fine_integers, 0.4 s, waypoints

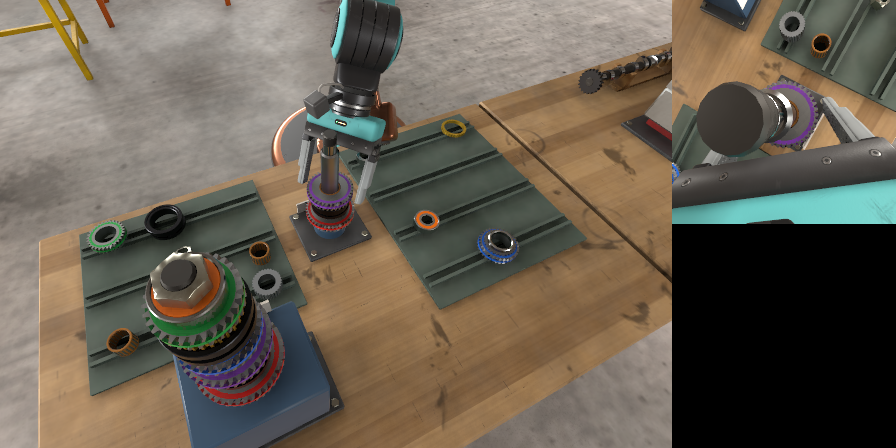R 646 -290 112, 35 -35 -87, -71 -71 -1, 92. Camera 1014 -424 559, -54 21 -82, 34 94 1
64612,-28982,11229,26468,-11017,6987,9241

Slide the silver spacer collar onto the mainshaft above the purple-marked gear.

58627,-23797,12767,26503,-11028,6800,8441
